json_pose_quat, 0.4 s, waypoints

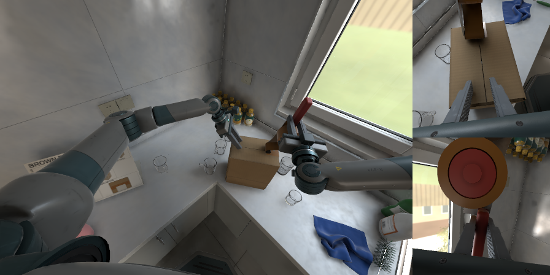R 647 -228 450, 100 -2 1, 2 100 5, 22. L 651 -43 262, 0 -58 -81, -100 0 0, 37. Base. Head 12 46. Camera 131 16 820, 68 14 -72, 21 -98 0
{"right": {"position": [0.647, -0.228, 0.450], "rotation": [0.710, 0.024, 0.703, 0.009], "gripper": 0.022}, "left": {"position": [0.651, -0.043, 0.262], "rotation": [0.215, 0.672, -0.674, 0.217], "gripper": 0.037}, "base": [0.000, 0.000, 0.000], "head": [0.208, 0.803]}

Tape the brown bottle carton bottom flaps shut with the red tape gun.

{"right": {"position": [0.649, -0.172, 0.449], "rotation": [0.706, -0.027, 0.706, -0.041], "gripper": 0.000}, "left": {"position": [0.650, -0.043, 0.251], "rotation": [0.214, 0.674, -0.675, 0.210], "gripper": 0.038}}
